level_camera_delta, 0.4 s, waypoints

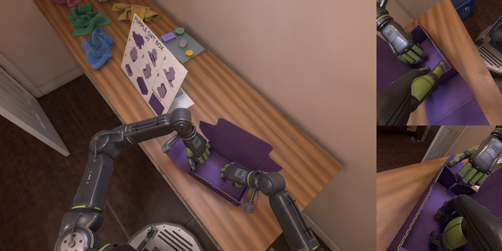R 170 883 193, 0 100 1, -82 0 58, 26, tips 15 27 124, 21 67 125, 4 68 125, -13 68 121, -27 70 109. L 5 840 303, -24 95 19, -78 -30 54, 0, tips 65 -96 79, 23 -80 105, 5 -84 111, -13 -78 106, -32 -68 91. Base. Camera 1666, 0 89 45, 100 0 0

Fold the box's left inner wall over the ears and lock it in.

R499521500500500500499t501502500i500499500m500499500l500500500 L496512500501500505500t500500500i502496503m500499500r497496502l500500500 B500500500
